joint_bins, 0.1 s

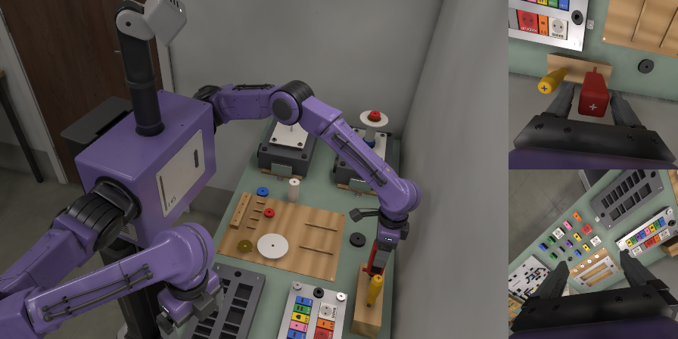R joints 159 79 48 123 64 134 -170, 369 -330 373, 0 0 -100, 29 96 0, 94. L joints 120 -8 9 56 17 -75 44, 637 132 196, 0 0 -100, -17 99 0, 66. Torso joints 781. Base. Camera 630 -636 1092, -32 68 -66, 90 44 1

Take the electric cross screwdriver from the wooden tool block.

128 128 128 128 128 128 128 255 125 127 128 127 128 130 128 180 128 128 128 128
